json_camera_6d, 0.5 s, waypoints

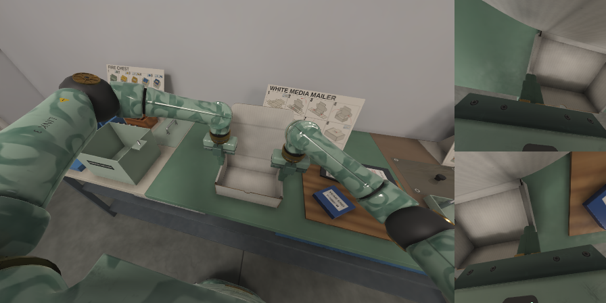R 204 97 570, -1 69 72, 97 18 -16, 0. L -24 40 599, 0 71 71, 97 17 -17, 0. Base. Head 14 46. Camera 1423, 0 -70 -71
{"right": {"position": [0.204, 0.097, 0.570], "rotation": [0.241, -0.698, 0.674, 0.970, 0.180, -0.161], "gripper": 0.000}, "left": {"position": [-0.024, 0.040, 0.599], "rotation": [0.243, -0.687, 0.685, 0.970, 0.173, -0.171], "gripper": 0.000}, "base": [0.000, 0.000, 0.000], "head": [0.251, 0.798]}

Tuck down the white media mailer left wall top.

{"right": {"position": [0.206, 0.112, 0.586], "rotation": [0.238, -0.701, 0.672, 0.971, 0.176, -0.160], "gripper": 0.000}, "left": {"position": [-0.021, 0.043, 0.605], "rotation": [0.245, -0.687, 0.684, 0.969, 0.177, -0.170], "gripper": 0.000}, "base": [0.000, 0.000, -0.001], "head": [0.249, 0.799]}
